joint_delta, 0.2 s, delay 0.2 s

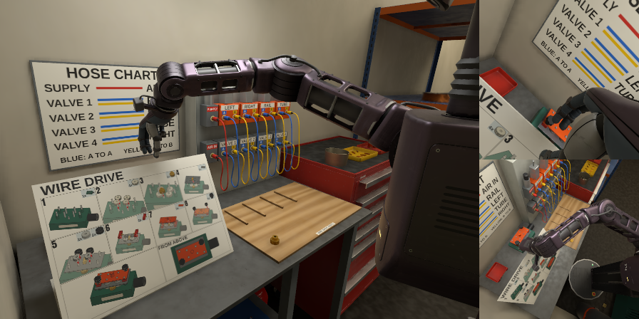R joints 112 12 -114 64 83 -70 72, 656 -54 300, -1 0 -100, 95 -32 -1, 35, tips 13 16 104, 19 63 105, 5 63 105, -8 34 56, -18 33 50. Torso joints 728. Base. Camera 155 430 497, 43 -85 -30, -88 -47 4

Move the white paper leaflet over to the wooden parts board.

R453398516318510491446501t500499500i500500500m500500500r500500500l500500499 B500500500
